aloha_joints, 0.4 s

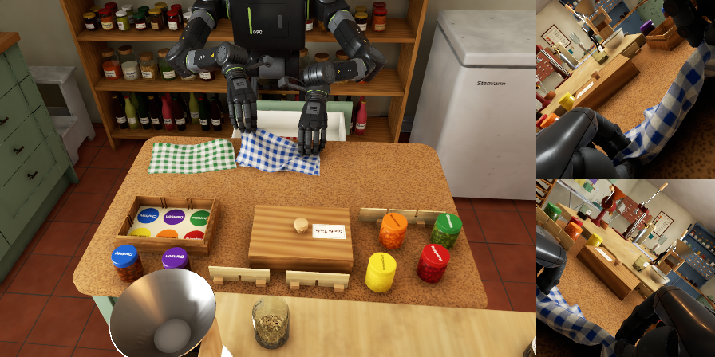R joints 83 10 -58 72 31 -59 36, 724 19 949, 39 14 -91, 86 30 41, 0, tips 15 44 122, 19 57 126, 4 56 125, -13 51 122, -28 52 109. L joints 77 28 -56 76 36 -61 35, 731 170 881, 28 -3 -96, -95 10 -28, 0, tips 16 -46 122, 22 -58 125, 4 -56 125, -13 -53 122, -28 -54 109. Torso joints 190. Base. Camera 1664 186 1590, -75 -10 -66, -11 99 -3
[1.341, 0.494, -0.969, 1.318, 0.622, -1.066, 0.612, 0.00, 0.016, -0.046, 0.122, 0.022, -0.058, 0.125, 0.004, -0.056, 0.125, -0.013, -0.053, 0.122, -0.028, -0.054, 0.109, 1.444, 0.182, -1.005, 1.250, 0.534, -1.026, 0.627, 0.00, 0.015, 0.044, 0.122, 0.019, 0.057, 0.126, 0.004, 0.056, 0.125, -0.013, 0.051, 0.122, -0.028, 0.052, 0.109, 0.190, 0.000, 0.000, 0.000]

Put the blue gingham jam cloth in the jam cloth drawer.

[1.370, 0.501, -0.955, 1.331, 0.654, -1.099, 0.588, 0.00, 0.019, -0.069, 0.110, 0.020, -0.041, 0.118, 0.004, -0.049, 0.122, -0.013, -0.053, 0.122, -0.028, -0.053, 0.109, 1.455, 0.183, -1.002, 1.252, 0.548, -1.045, 0.619, 0.00, 0.019, 0.068, 0.110, 0.020, 0.039, 0.119, 0.005, 0.048, 0.121, -0.013, 0.051, 0.122, -0.028, 0.052, 0.109, 0.190, 0.000, 0.000, 0.000]
